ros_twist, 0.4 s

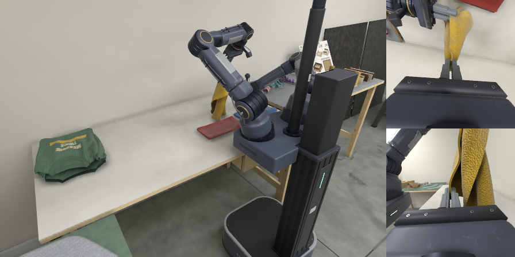R 438 -1 1040, -10 98 18, 100 9 1, 3. L 461 14 1205, 55 2 -83, -12 99 -6, 5. Base. Camera -626 918 1589, 74 -45 -50, -53 -85 -3

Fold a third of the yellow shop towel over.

right_twist: {linear: {x: 0.031, y: -0.022, z: 0.070}, angular: {x: -0.39, y: -0.09, z: -0.07}}
right_gripper: {position: 0.006}
left_twist: {linear: {x: 0.030, y: 0.042, z: 0.052}, angular: {x: -0.21, y: 0.08, z: 0.36}}
left_gripper: {position: 0.004}
cmd_vel: {linear: {x: 0.000, y: 0.000}, angular: {z: 0.000}}
